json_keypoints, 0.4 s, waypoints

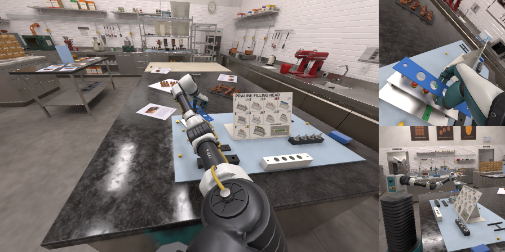R 380 -751 170, 3 -3 -100, -46 -89 2, 39, tips 16 18 124, 24 72 125, 6 72 125, -10 43 56, -22 42 51. Base. Head -58 34. Camera 56 -82 564, 41 -70 -58, -85 -53 3
{"arm": {"points": [376.2, -747.1, 289.5, 393.5, -725.2, 169.1, 366.2, -777.3, 170.1], "thumb": [15.6, 18.5, 124.3], "index": [24.0, 72.5, 125.1], "middle": [5.6, 72.2, 125.3], "ring": [-10.1, 43.3, 55.8], "little": [-21.9, 41.6, 50.6]}, "base": [0.0, 0.0, 0.000], "head": [-1.016, 0.599]}

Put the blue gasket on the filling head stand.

{"arm": {"points": [376.8, -743.6, 289.5, 391.7, -728.6, 169.3, 370.0, -767.1, 169.9], "thumb": [16.5, 37.1, 120.8], "index": [23.4, 62.7, 122.9], "middle": [5.5, 65.5, 123.3], "ring": [-10.3, 43.6, 55.6], "little": [-21.5, 41.6, 50.6]}, "base": [-0.1, 0.1, 0.000]}
